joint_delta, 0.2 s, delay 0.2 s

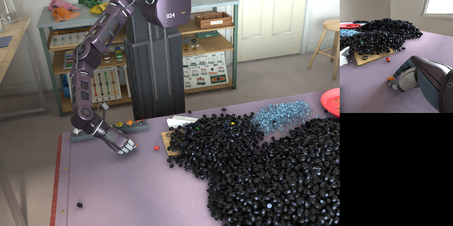R joints 12 54 -23 50 123 -62 -50, 404 -386 12, -13 60 -79, 98 21 -1, 4, tips 14 27 105, 13 50 105, 6 37 60, -9 34 53, -18 33 48. Torso joints 664. Base. Camera 1402 -781 733, -76 42 -49, 52 85 -7

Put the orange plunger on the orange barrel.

R479520509545505514526496t499503499i500497500m500500500r500500500l500500500 B500500500
